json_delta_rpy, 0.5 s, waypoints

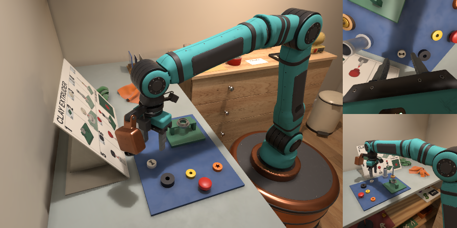R 785 107 99, 0 0 -100, -58 81 0, 58. Camera 909 615 578, -28 -77 -58, -94 34 1

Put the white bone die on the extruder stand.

{"arm": {"position": {"x": 15.0, "y": 14.5, "z": -33.7}, "rotation": {"roll": 0.0, "pitch": 0.1, "yaw": 2.0}}}
